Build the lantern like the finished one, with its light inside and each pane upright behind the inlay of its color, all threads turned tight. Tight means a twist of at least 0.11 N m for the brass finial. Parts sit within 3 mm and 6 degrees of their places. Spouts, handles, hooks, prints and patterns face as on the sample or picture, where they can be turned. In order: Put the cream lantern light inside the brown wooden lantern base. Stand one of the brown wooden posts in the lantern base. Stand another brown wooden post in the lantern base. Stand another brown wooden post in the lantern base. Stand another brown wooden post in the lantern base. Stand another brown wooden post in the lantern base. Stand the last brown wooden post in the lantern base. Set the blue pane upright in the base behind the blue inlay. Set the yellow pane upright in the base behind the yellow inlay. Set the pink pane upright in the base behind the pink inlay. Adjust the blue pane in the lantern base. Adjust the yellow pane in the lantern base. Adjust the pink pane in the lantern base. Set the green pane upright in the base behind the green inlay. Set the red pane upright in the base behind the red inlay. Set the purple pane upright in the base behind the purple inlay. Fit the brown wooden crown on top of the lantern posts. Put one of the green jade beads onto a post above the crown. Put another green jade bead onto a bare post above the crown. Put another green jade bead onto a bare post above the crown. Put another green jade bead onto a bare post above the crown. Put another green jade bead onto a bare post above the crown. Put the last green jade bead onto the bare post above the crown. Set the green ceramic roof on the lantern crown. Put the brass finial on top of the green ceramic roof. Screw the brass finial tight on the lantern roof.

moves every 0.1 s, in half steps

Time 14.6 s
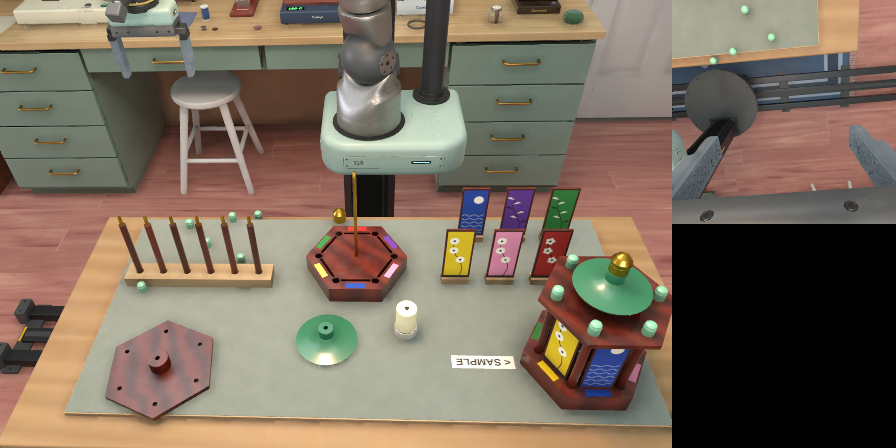C542 R414624495500600500400500503110e496545526

hold
R504498498
R511496495
R528496484504498500500
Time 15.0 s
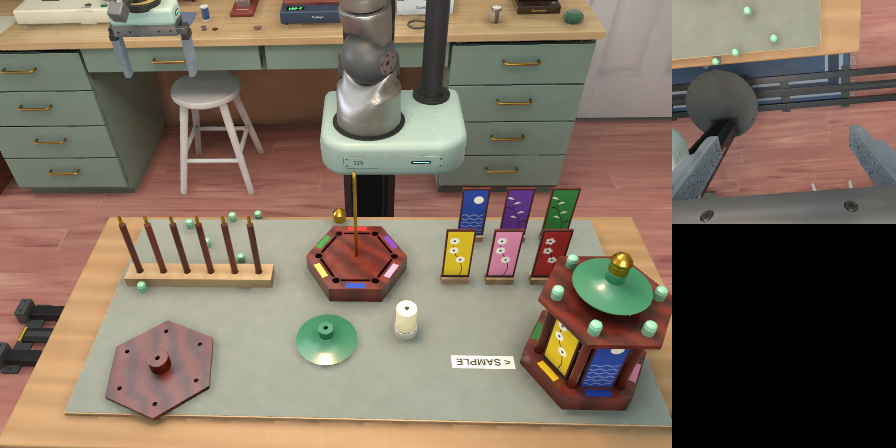C542 R416624494500600500400500503110e497544526

R548496471509494500500
R566500458511492499500
R577508448513492500492
R578516441516490501500
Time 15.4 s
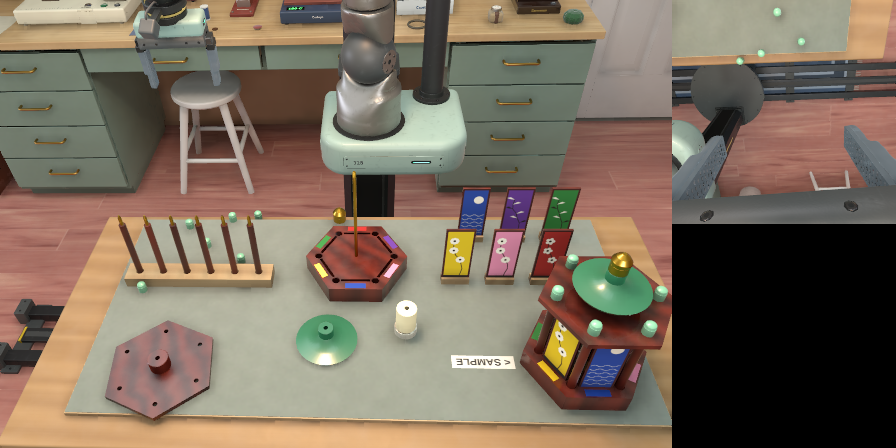C542 R431625484499600510400500497102e502544529

R576522437516490501490
R573526436516490501500
R573528436518490500490
R572532435516490501500
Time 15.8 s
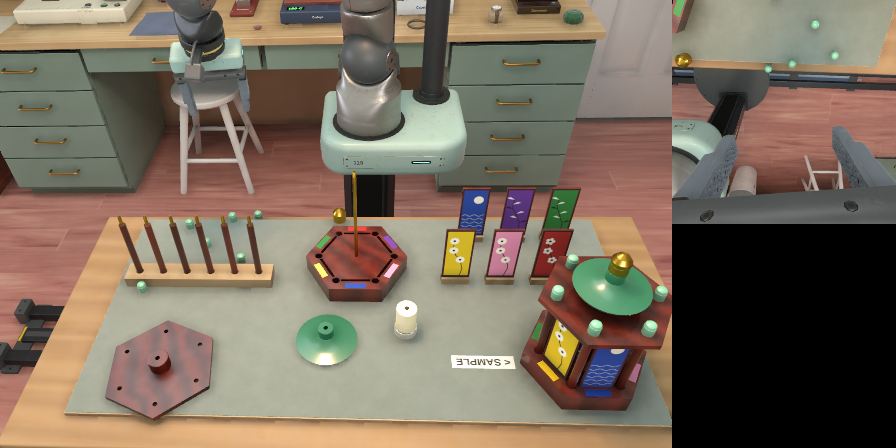C542 R447630470497597523401500489082e503544524

R570534434516490501490
R568534435516490501500
R567534433516490501490
R566536435514488502500
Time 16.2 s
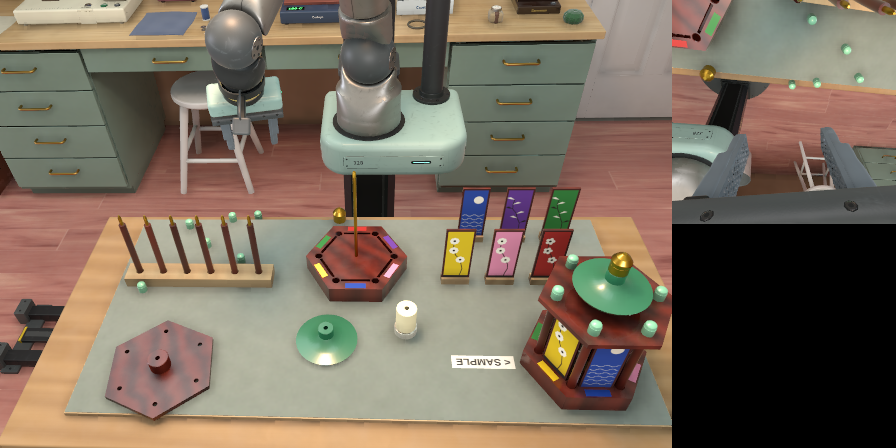C542 R462638455494594534402500481062e502547512

R566538435515488504493
R568536435515490504500
R568536435515490504500
R567538437515490504500
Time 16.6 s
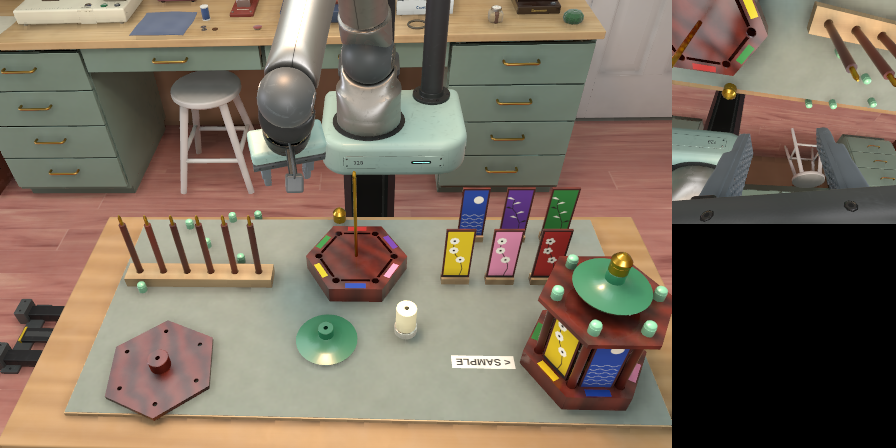C542 R477646441487589545404500473055e502553495

R567540437515490504500
R567538437515490504500
R568538439516490505500
R571540440514490506500
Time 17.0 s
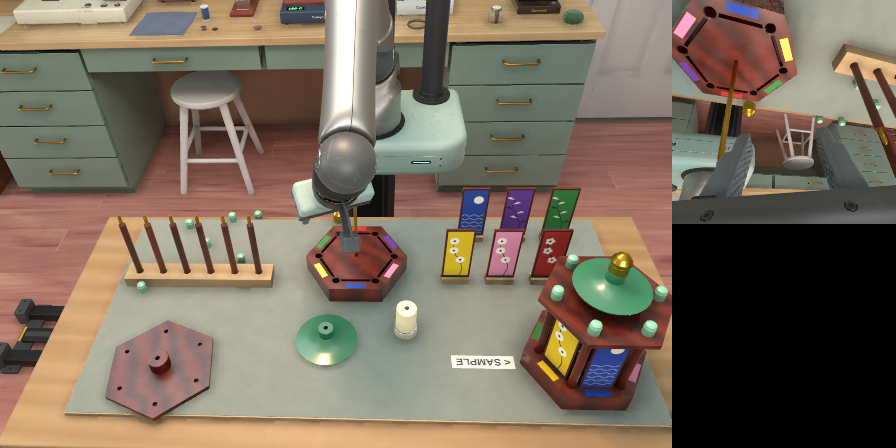C542 R492655427480582554406500466055e507563477

R571540440514490506500
R570540443514490506500
R571544444514490506500
R571546449514490506500
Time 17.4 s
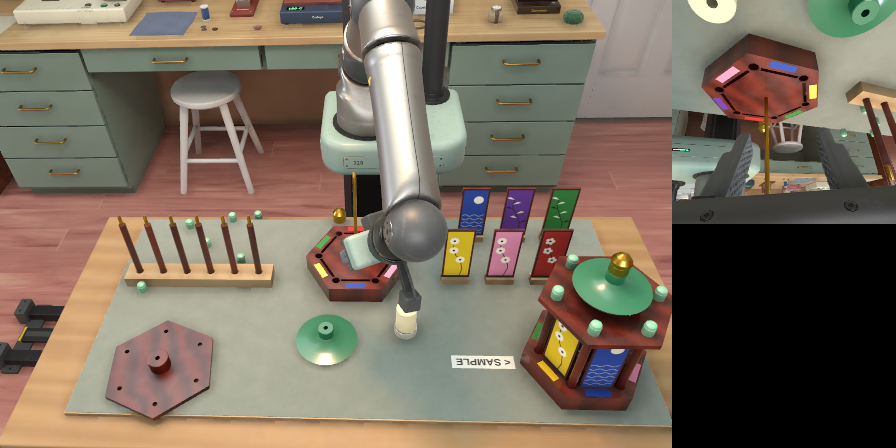C542 R508664414472574561409500459055e515579461

R567550451514490506500
R560554459512490505500
R551558468509492504500
R534548478505496502500
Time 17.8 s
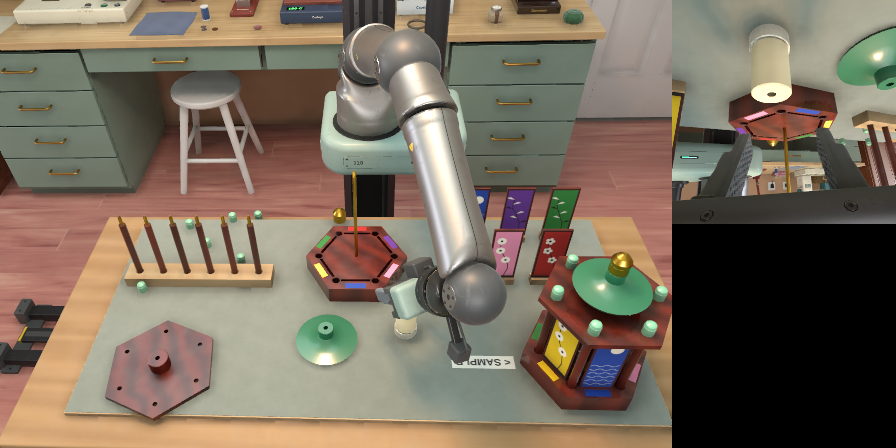C542 R521676406465567565412500453055e524599450

R517534489
R505518497500500500500
hold
hold
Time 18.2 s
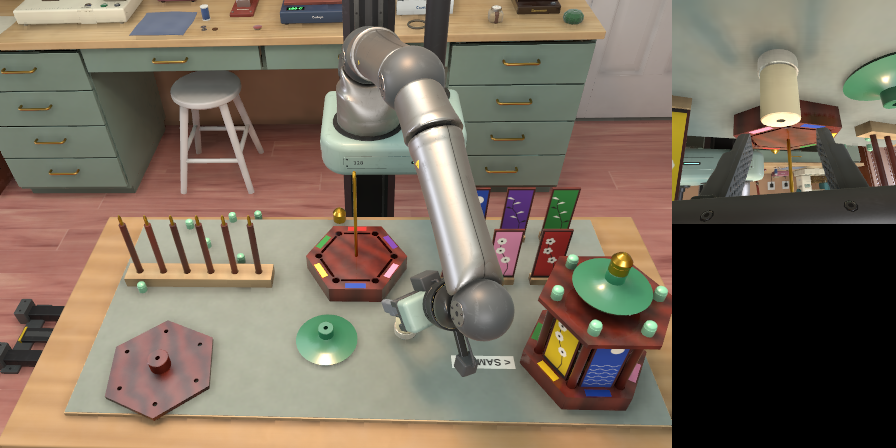C542 R522679405465567566412500453055e526605448

hold
R502510499
R502524499
R502538499
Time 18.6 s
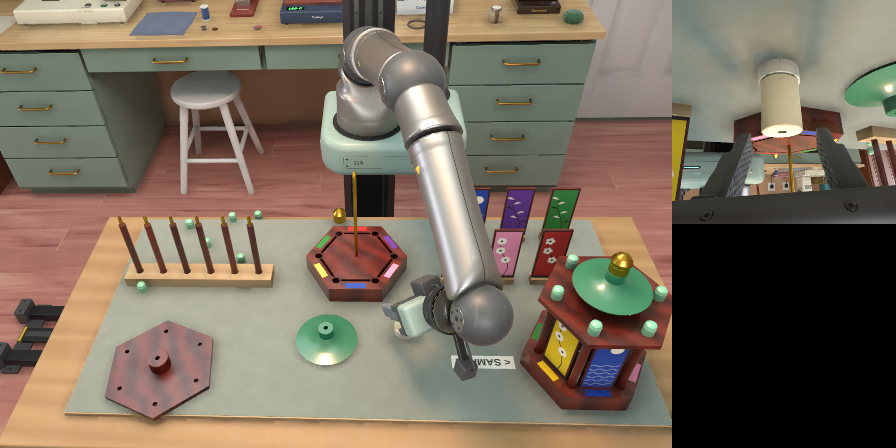C542 R522683405465567566412500453055e526606447

R502544499498500501500
R500536500
R500520500
R500508500
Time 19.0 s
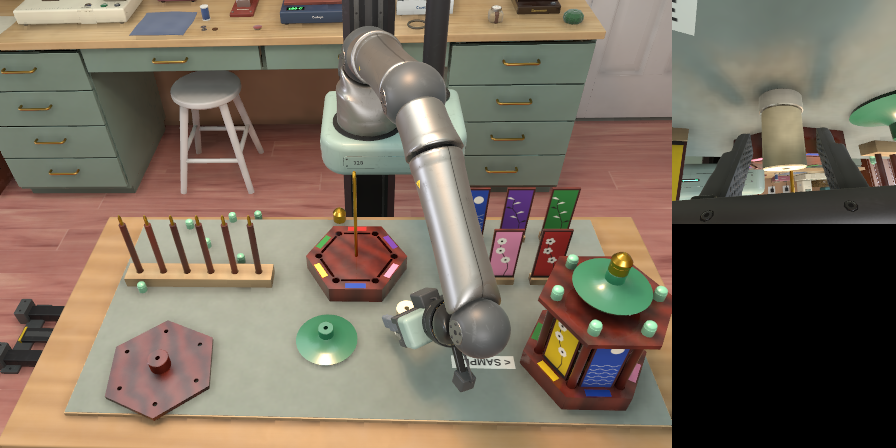C542 R522689405465567565412500453055e527610446

hold
R500500500
R500500500500500500460
R500500500500500500460
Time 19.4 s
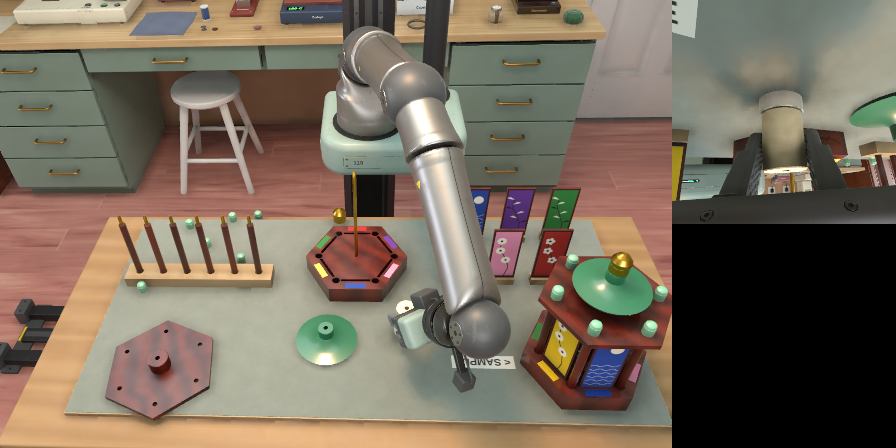C542 R522689405465567565412500453033e527611446

R500500500500500500466
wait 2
R500494500
R500484500
R498470501
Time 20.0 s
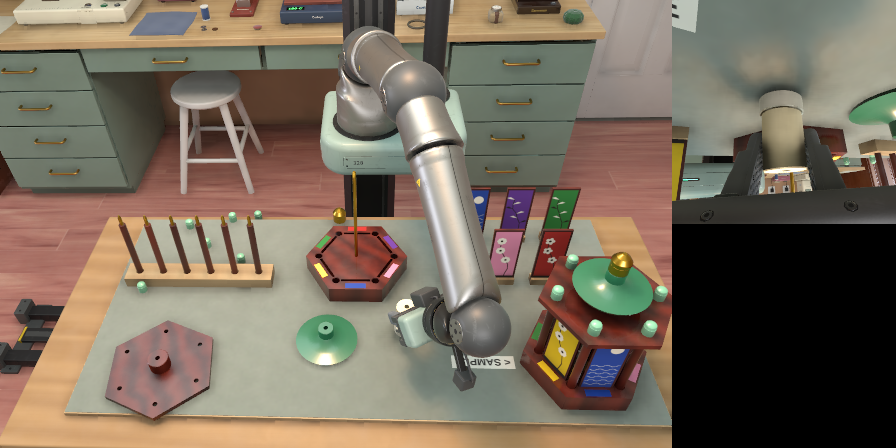C542 R522688405465567565412500453033e527610446

R499458503
R498442510
R497428521
R495414534
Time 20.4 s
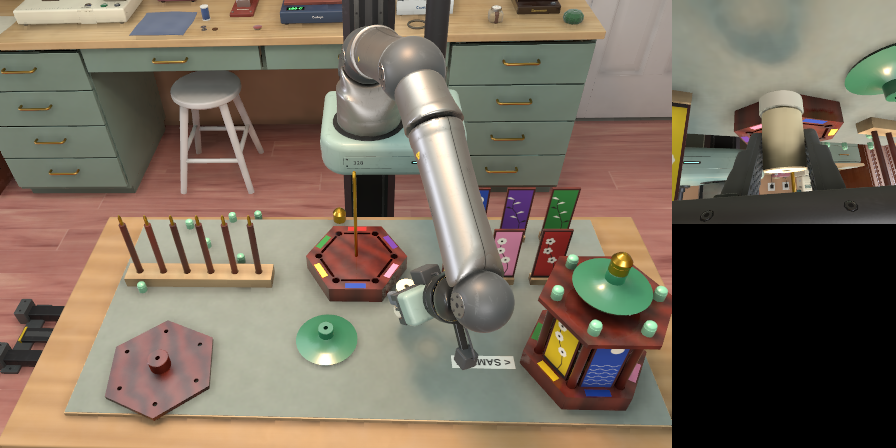C542 R522676407465567565412499453033e526600450

R492406542
R488402547
R487404549
R485404550
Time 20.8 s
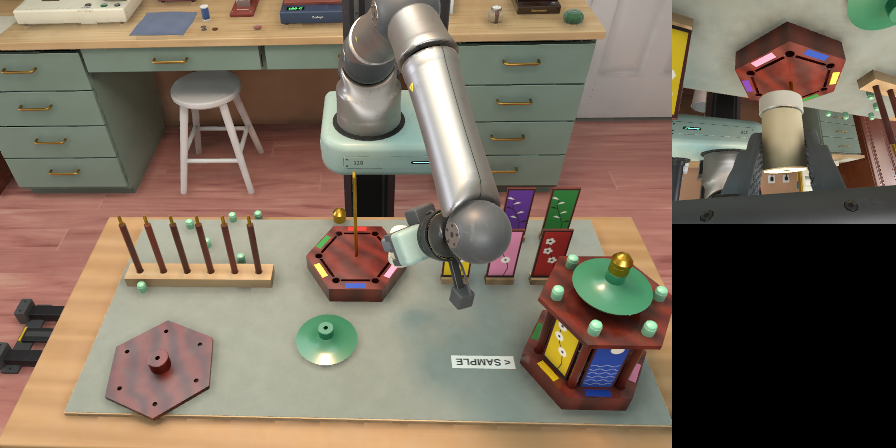C542 R520655417465568565412500453033e523581461

R480404550
R472408552
R466414557
R460430567
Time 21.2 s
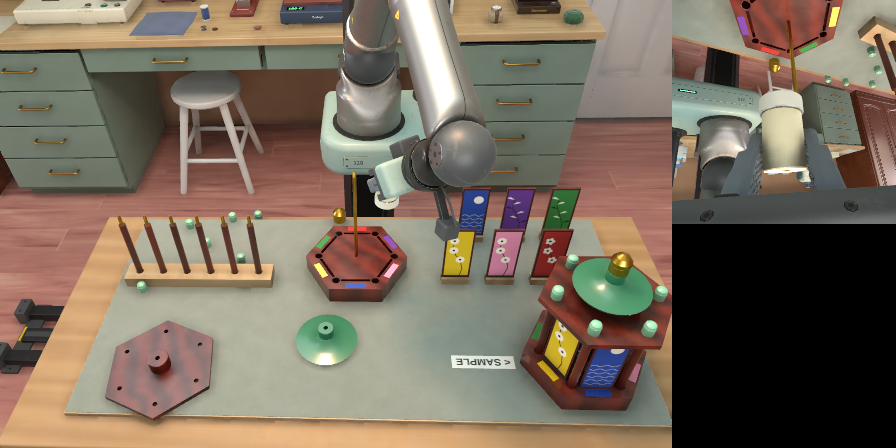C542 R514634429465568565412500453033e520565475

R454452573
R455478570
R463500559
R477510539
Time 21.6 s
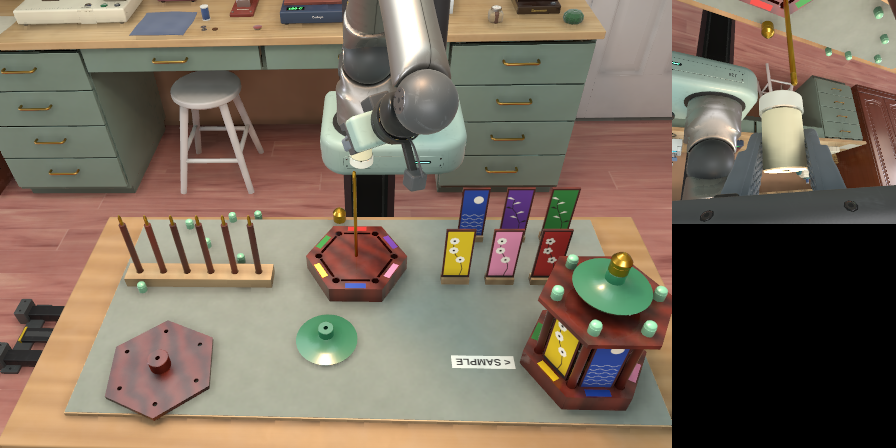C542 R504629444465567565412500453033e516555489

R488510520
R496506506
hold
hold
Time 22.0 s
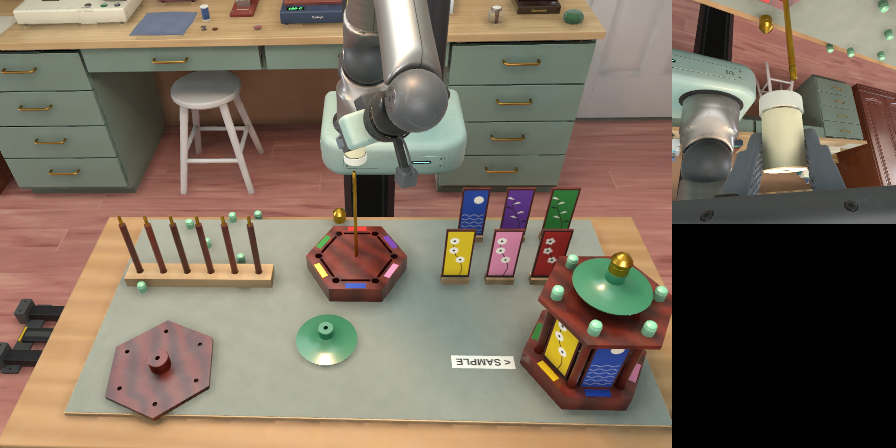C542 R503630447465567565412500453033e515554491

R500500500
R500500500
R500500496
R498500487
R499500480
R497500477
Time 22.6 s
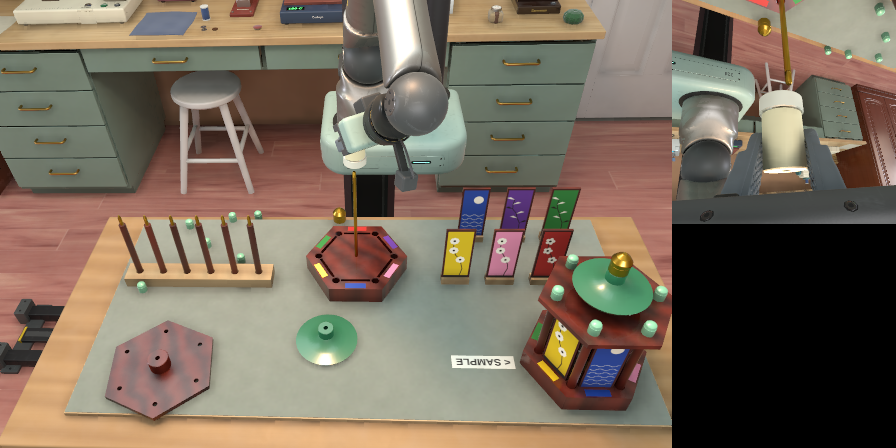C542 R503630444465567565412500453033e515555489

R497504481
R498506487
R501508493
R501512497
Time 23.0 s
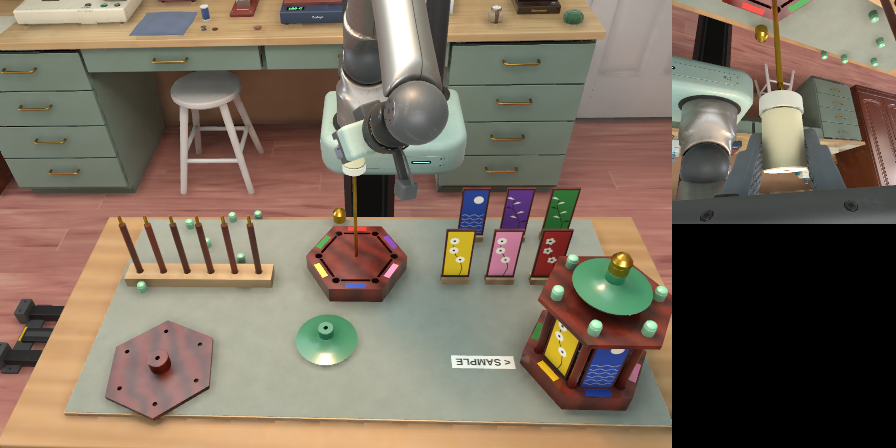C542 R502631441465567565412500453033e515557486

R500512500
R500508500
hold
hold
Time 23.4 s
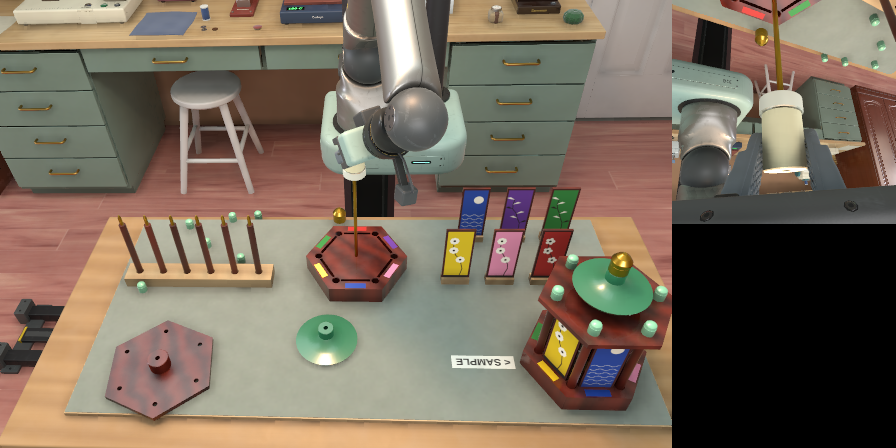C542 R502633441465567565412500453033e515557486

hold
R500518500
R500540500
R500562500502500499500
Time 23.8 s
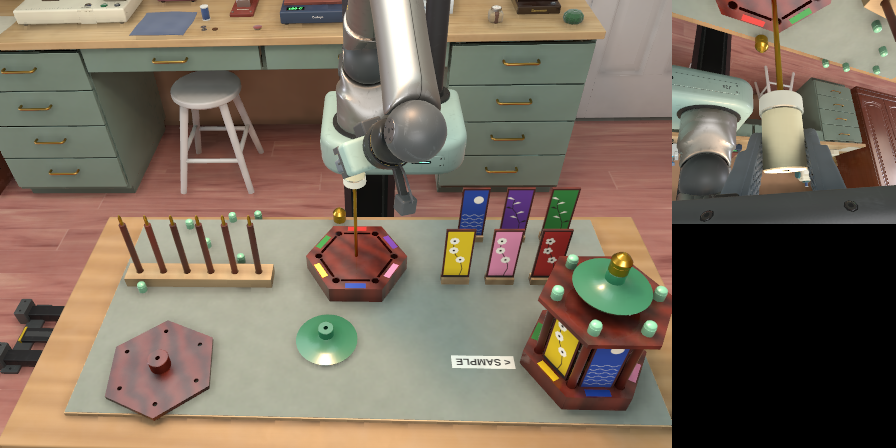C542 R502639441465567565412500453033e515558484

R500576500
R499584498
R500586500
R500586500
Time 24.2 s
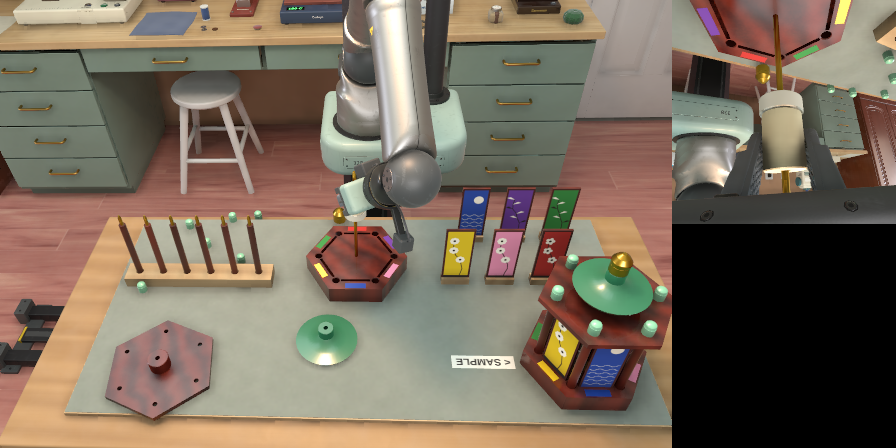C542 R502658441465567566412500453033e516564476

R500584500
R500582500
R500580500
R500564500
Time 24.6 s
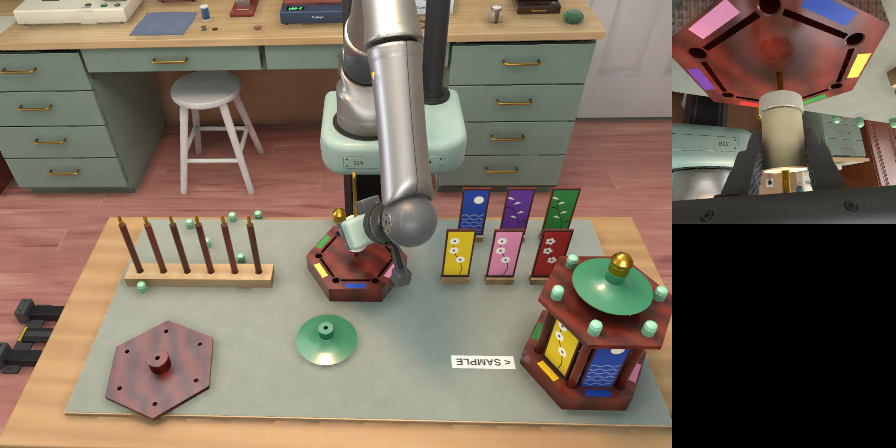C542 R502676441465567566412500453033e516572468

R500544500
R500526500
R500516500
hold
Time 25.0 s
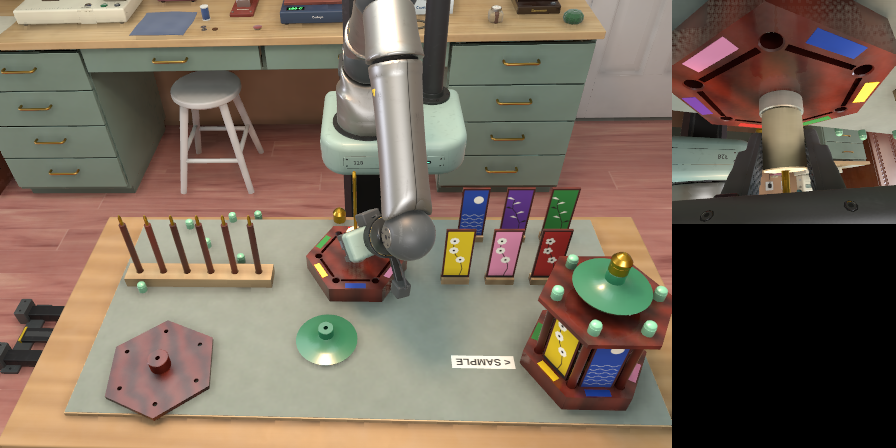C542 R502681441465567566412500453033e517576464

hold
R500502500500500500521
hold
R500502500
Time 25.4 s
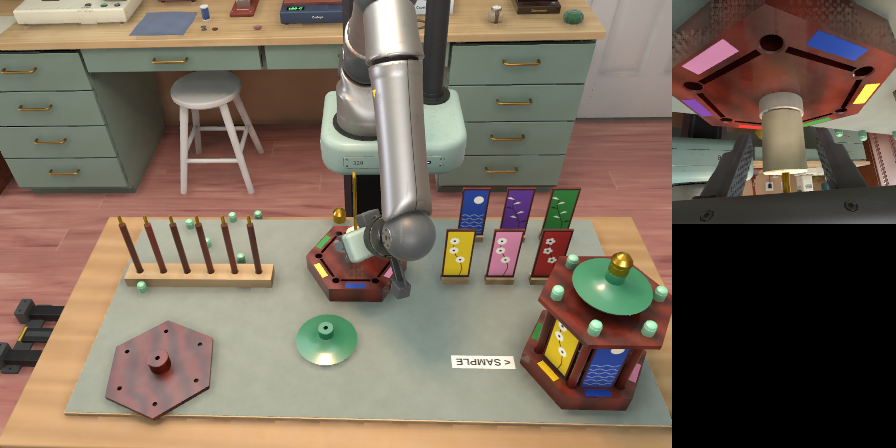C542 R502681441465567566412500453054e517576464

hold
R501498497
R505492493
R509484487
R513472473
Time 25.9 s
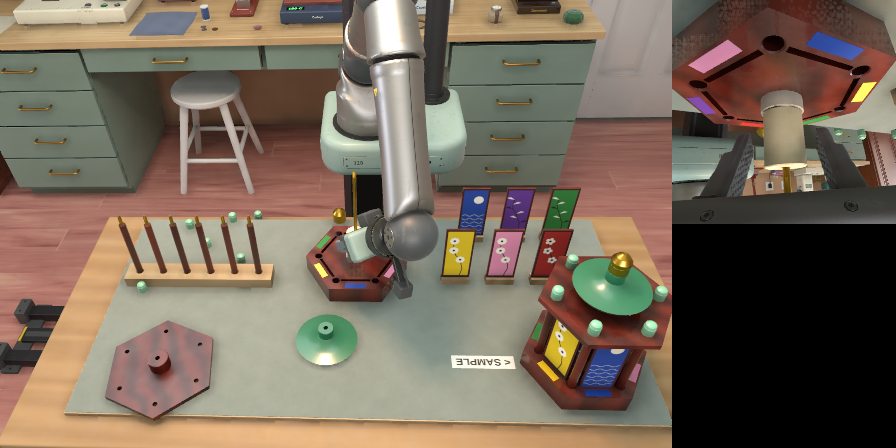C542 R503680440465567566412500453054e517576464

R516460461497500499500
R509454455493500495500
R495450455487500493494
R474450462479500488500
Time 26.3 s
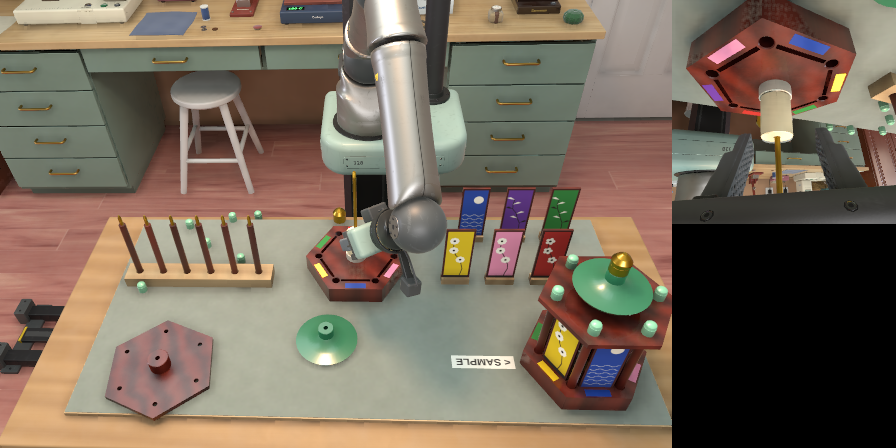C542 R505670430467572562412500453048e516574466

R458450470472500485491
R443448484467500483500
R436452497467500483493
R430458508467500483500
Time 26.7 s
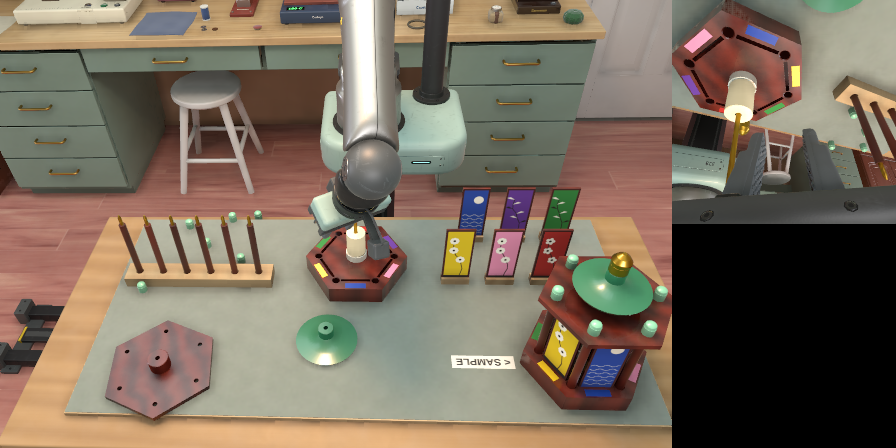C542 R493659426477587543412500453032e508562479

R427462514467500483500
R427468519469500482500
R426476522469500482500
R423488521467500483500
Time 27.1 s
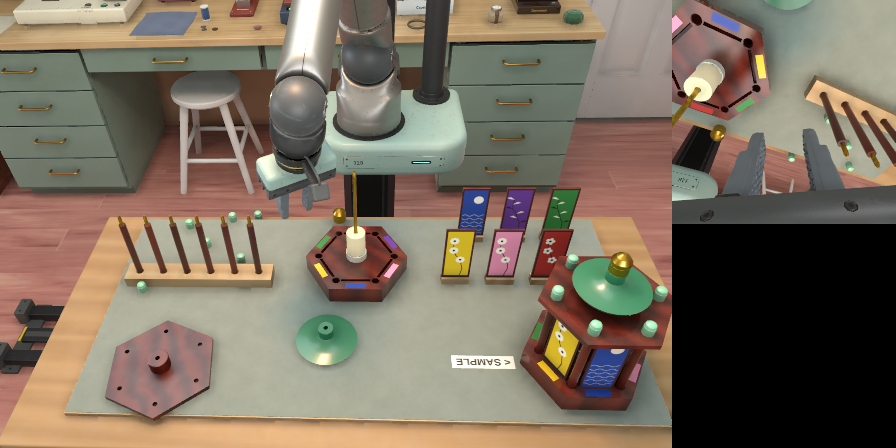C542 R477652430490597520412500453032e501552496

R421498517470500484500
R428510512476500488500
R438520506483500493500
R459518503491500496500
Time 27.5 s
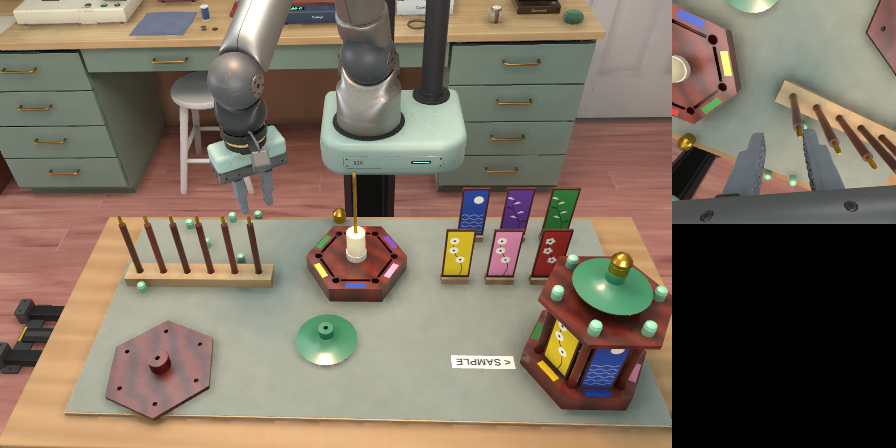C542 R461653433499600501412500453032e496550504

R478514500
R493508499
hold
hold
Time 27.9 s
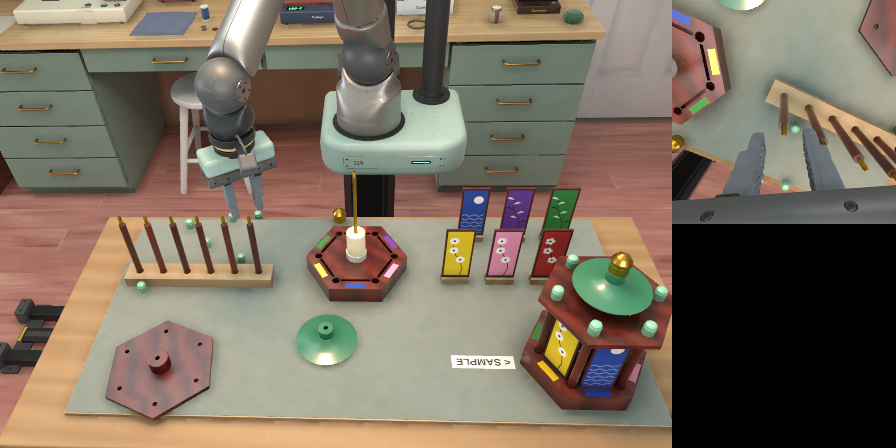C542 R458655433500600500412500453032e494551503

R500508500
R500520500
R500536500
R500546500
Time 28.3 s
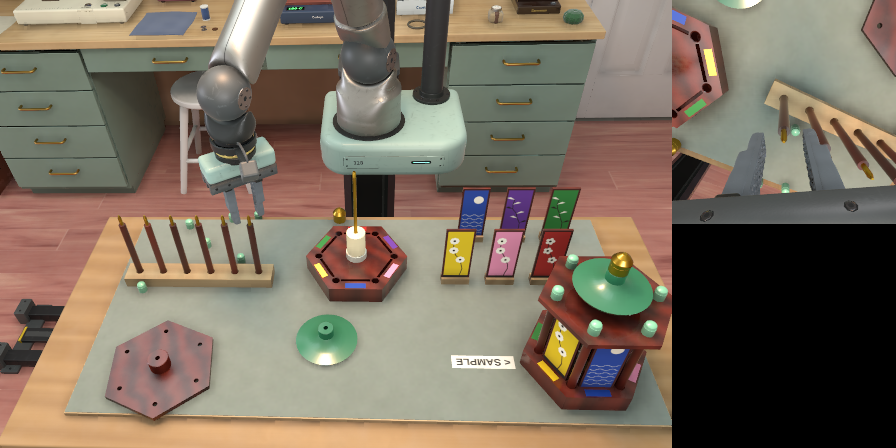C542 R458660433500600500412500453032e493552501

R500548500
R500542500
R500528500
R500516500
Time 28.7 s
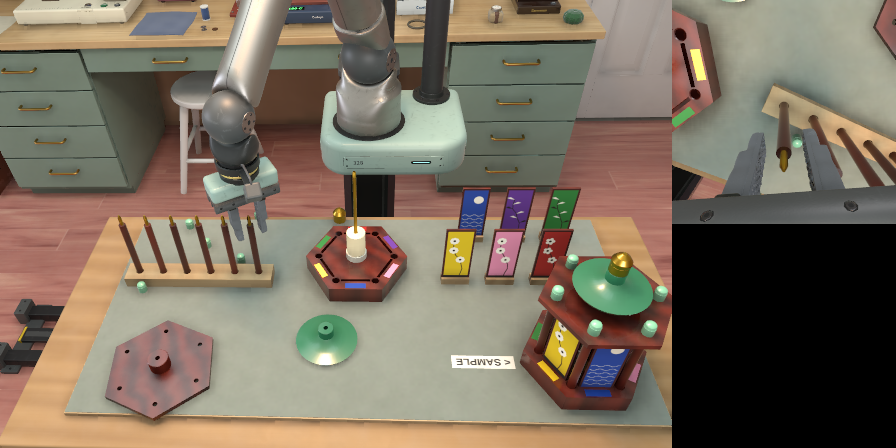C542 R458669433500600500412500453032e491554497

hold
hold
R500500500500500500468
hold
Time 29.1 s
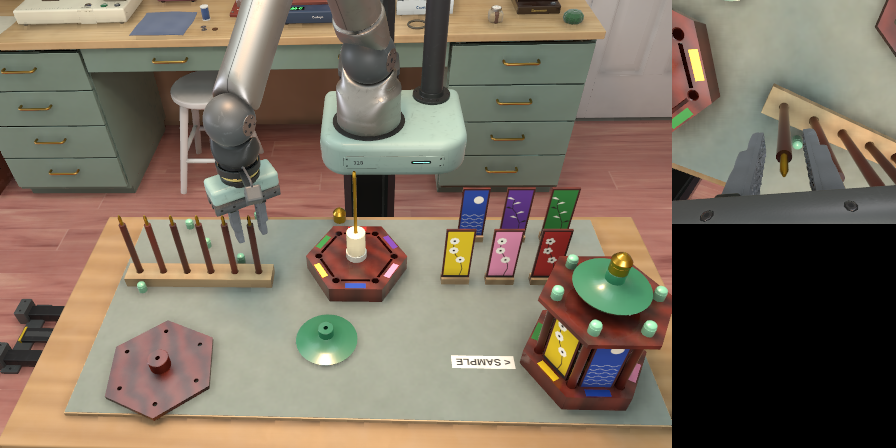C542 R458669433500600500412500453021e491554496

hold
hold
R500498500
R500494500
R500486500
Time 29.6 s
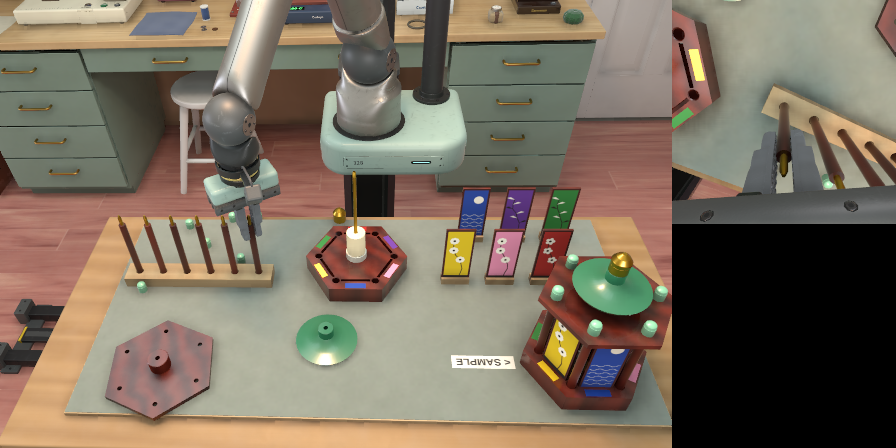C542 R458669433500600500412500453011e491554496

R500474500
R504462498
R513454494
R525450487500496500500
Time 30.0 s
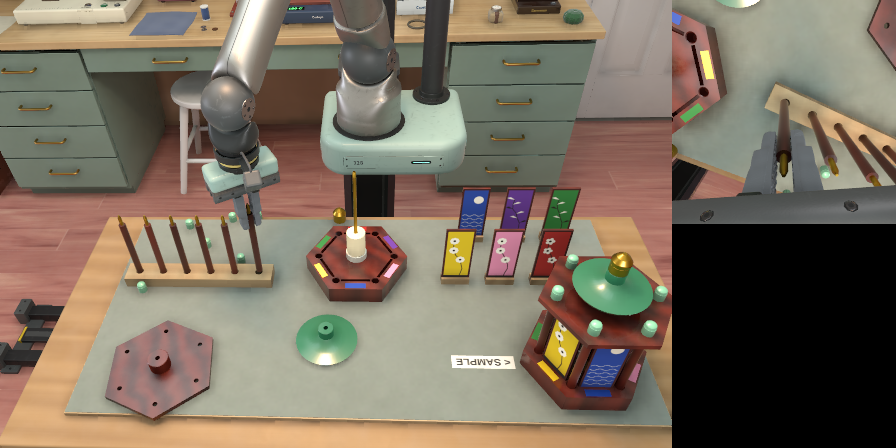C542 R459661433500600500412500453011e493552500

R546450479500492500500
R568454475500490500500
R588464476500490500500
R601474483502488499500
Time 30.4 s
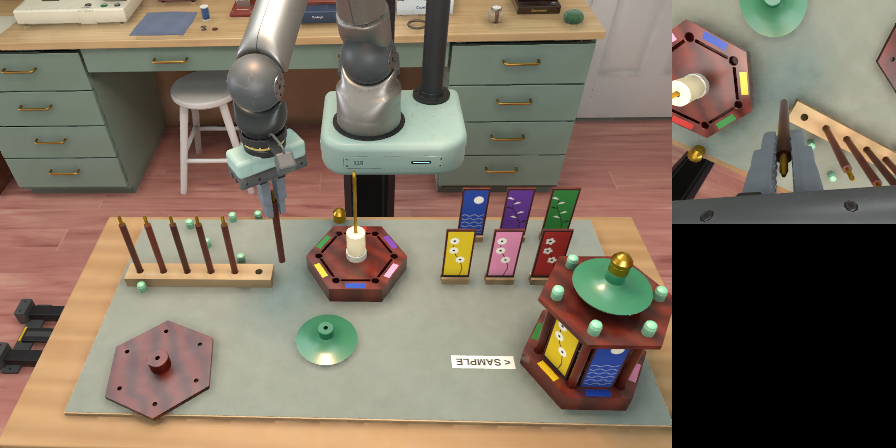C542 R474651428500600499415500447011e499550503

R606482492502488499500
R606490498500488500500
R606496507500488500500
R608504515500488500500
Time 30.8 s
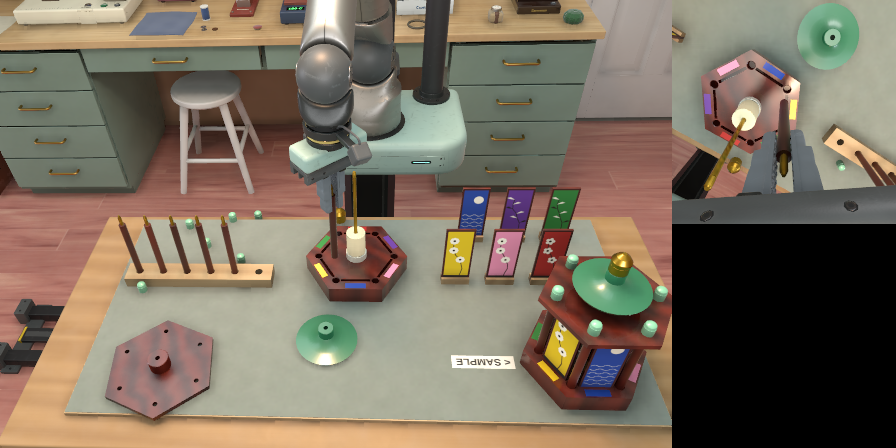C542 R497649427500600500421500439011e506548507

R603512522500488500500
R596518530500490500500
R579528532499492498500
R560534530499494498500
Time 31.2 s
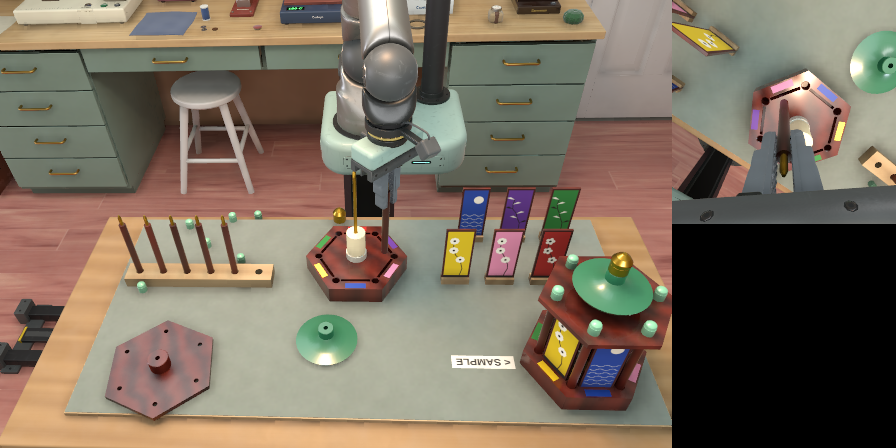C542 R518653433499600500426499433011e511547510

R535530521502496499500
R514520511
R504510504
hold
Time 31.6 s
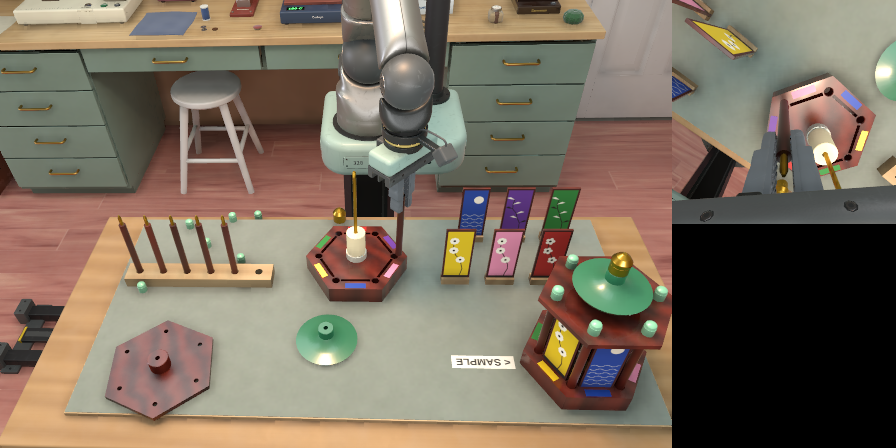C542 R523658436500600500427500432011e512547509

hold
hold
R496502502499500498500
R494504505
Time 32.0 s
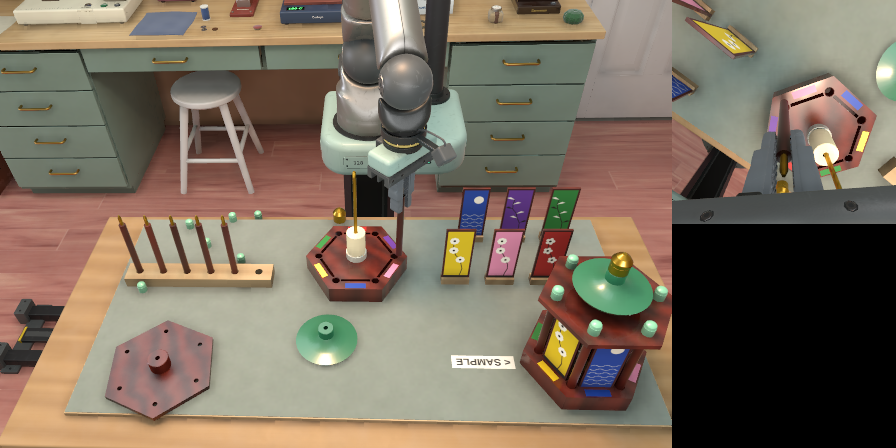C542 R522658437501600500427500432011e511547509

R491508509497500499500
R491512509
R494514505
R497516504
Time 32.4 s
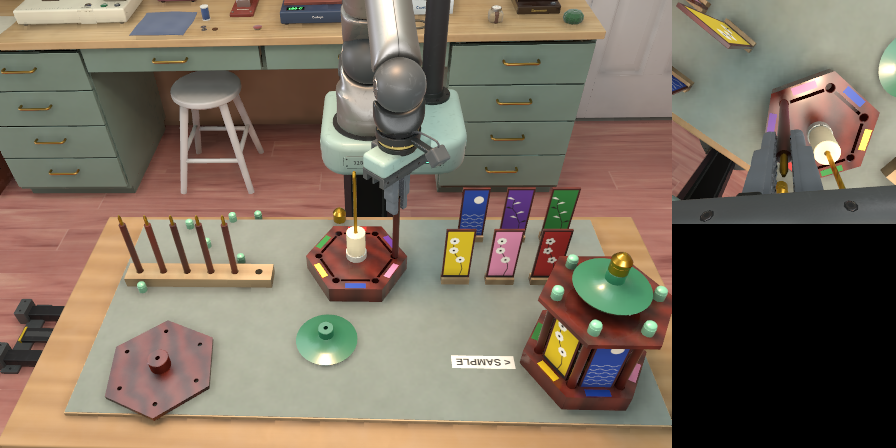C542 R521661438501600499427500432011e511547510

R498518501
R500518500
R500522500
R500526500
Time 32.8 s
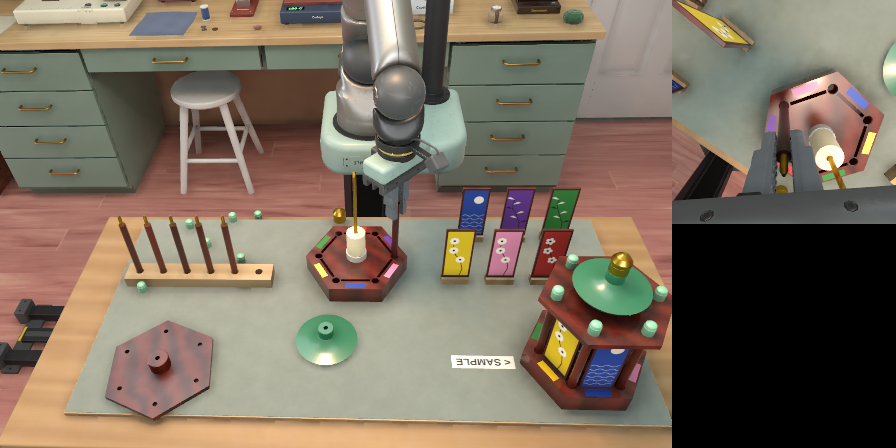C542 R521664438501600499427500432011e511547508

R500524500
R500518500
R500508500
R500500500
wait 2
